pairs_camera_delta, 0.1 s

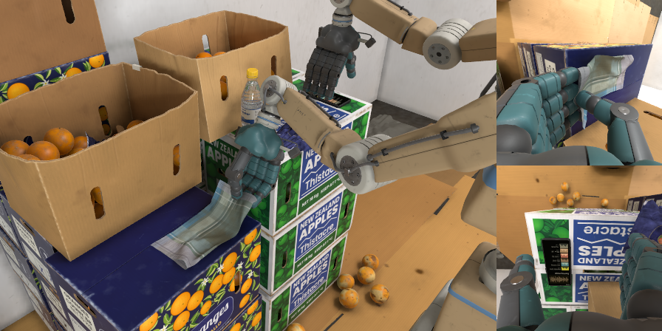R 280 -276 1381, 0 82 57, -70 41 -59, 156, tips 0 -96 181, 43 93 184, 14 93 184, -14 93 184, -43 93 184. L -23 67 1083, -37 92 9, -52 -12 -85, 0, tips 0 8 174, 43 -12 181, 14 -12 181, -14 -12 181, -43 -12 181. Camera 1569, 0 -82 -57

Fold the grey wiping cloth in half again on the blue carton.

R: position x=+0 y=+0 z=+0 rotation rx=+0.1 ry=+0.0 rz=+0.0 thumb thumb_x=+0 thumb_y=+0 thumb_z=+0 index index_x=+0 index_y=+0 index_z=+0 middle middle_x=+0 middle_y=+0 middle_z=+0 ring ring_x=+0 ring_y=+0 ring_z=+0 little little_x=+0 little_y=+0 little_z=+0 | L: position x=-1 y=-4 z=-6 rotation rx=+0.6 ry=-0.1 rz=-0.9 thumb thumb_x=+0 thumb_y=-14 thumb_z=-6 index index_x=+0 index_y=+7 index_z=-2 middle middle_x=+0 middle_y=+7 middle_z=-2 ring ring_x=+0 ring_y=+7 ring_z=-2 little little_x=+0 little_y=+7 little_z=-2
